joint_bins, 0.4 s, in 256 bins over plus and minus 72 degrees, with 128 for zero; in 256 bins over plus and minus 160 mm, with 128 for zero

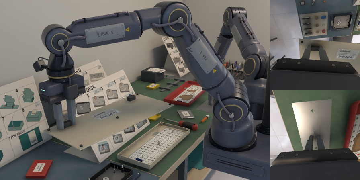R joints 40 46 -12 89 -9 30 -130, 373 -531 13, 1 0 -100, 100 0 1, 13. L joints 21 26 -39 57 4 86 -66, 377 608 360, -1 -1 -100, -20 -98 1, 27. Torso joints 589. Base. Camera -235 1229 754, 50 -80 -34, -85 -53 -2

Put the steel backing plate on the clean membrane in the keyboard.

128 127 128 129 128 128 128 1 128 128 128 128 128 128 128 2 128 128 128 128
